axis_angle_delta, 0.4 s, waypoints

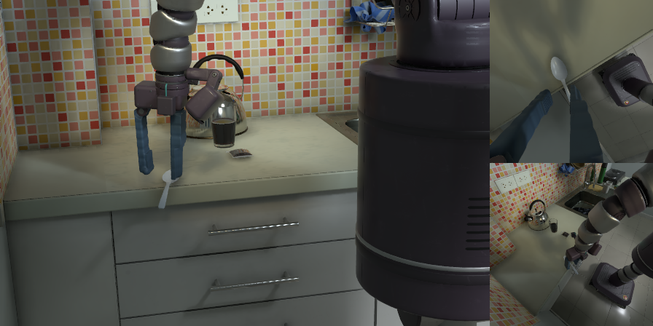R 469 382 889, 8 3 -100, -41 -91 -6, 45. Camera -996 530 1340, 94 -19 -29, -21 -98 -3

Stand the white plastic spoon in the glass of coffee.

position: -4.2 0.5 -1.4; rotation: 0.66 -0.68 0.33 10.3
